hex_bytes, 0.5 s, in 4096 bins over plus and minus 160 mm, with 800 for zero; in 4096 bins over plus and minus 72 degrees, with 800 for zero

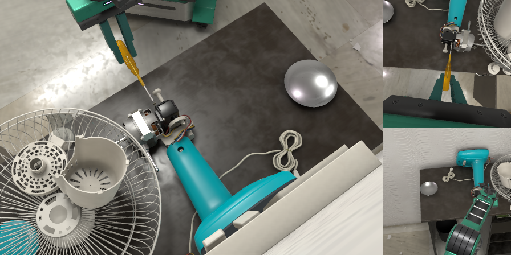R -147 812 471, 15 96 -25, -86 0 -51, 20. Camera 901, 0 94 35, 100 0 0

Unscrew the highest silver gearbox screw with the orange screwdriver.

81F7F7825800800800FFA
